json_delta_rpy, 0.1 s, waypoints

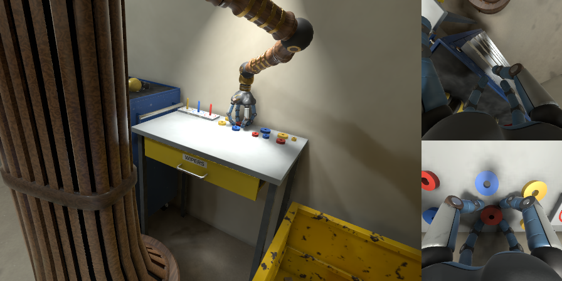R 676 -369 879, 0 0 -100, 87 50 0, 56, tips 0 -36 179, 38 0 179, 1 39 179, -41 -1 180. L 398 338 1033, 0 0 -100, -99 14 0, 20, tips 0 14 179, 140 0 161, 0 -26 179, -45 0 179. Base. Camera -623 -560 1342, 88 24 -41, 30 -95 8

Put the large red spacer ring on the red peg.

{"right": {"position": {"x": -1.0, "y": 0.6, "z": -1.8}, "rotation": {"roll": 0.6, "pitch": -0.5, "yaw": 0.0}, "grip": 0.26, "thumb": {"thumb_x": 0.0, "thumb_y": 6.6, "thumb_z": 0.0}, "index": {"index_x": -7.8, "index_y": 0.0, "index_z": 0.0}, "middle": {"middle_x": -0.3, "middle_y": 1.7, "middle_z": -0.2}, "ring": {"ring_x": 1.5, "ring_y": 0.2, "ring_z": -1.3}}, "left": {"position": {"x": 0.4, "y": 0.3, "z": -0.2}, "grip": 0.11, "thumb": {"thumb_x": 0.0, "thumb_y": -0.4, "thumb_z": 0.0}, "index": {"index_x": 0.1, "index_y": 0.0, "index_z": -0.1}, "middle": {"middle_x": 0.9, "middle_y": -0.5, "middle_z": 0.3}, "ring": {"ring_x": -0.4, "ring_y": 0.0, "ring_z": 0.6}}, "base": {"forward": 0.5, "left": 0.2, "turn_left": 0.0}}
